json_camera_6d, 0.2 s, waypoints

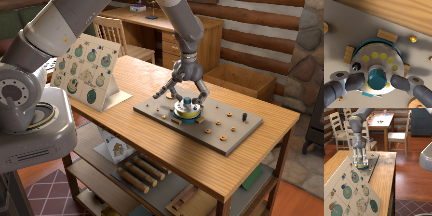R 98 -26 1096, 2 86 52, -89 -22 39, 39, tips 0 -32 158, 30 123 159, 0 30 161, -30 122 159. Base. Camera 629, -2 -86 -51
{"arm": {"position": [0.098, -0.026, 1.096], "rotation": [-0.448, 0.469, -0.761, -0.894, -0.216, 0.394], "gripper": 0.039, "thumb": [0.000, -0.032, 0.158], "index": [0.030, 0.123, 0.159], "middle": [0.000, 0.030, 0.161], "ring": [-0.030, 0.122, 0.159]}, "base": [0.000, 0.000, 0.000]}

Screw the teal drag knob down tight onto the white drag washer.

{"arm": {"position": [0.099, -0.026, 1.096], "rotation": [-0.101, 0.514, -0.852, -0.995, -0.035, 0.097], "gripper": 0.037, "thumb": [0.000, -0.030, 0.158], "index": [0.030, 0.125, 0.157], "middle": [0.000, 0.028, 0.160], "ring": [-0.030, 0.125, 0.157]}, "base": [0.000, 0.000, 0.001]}
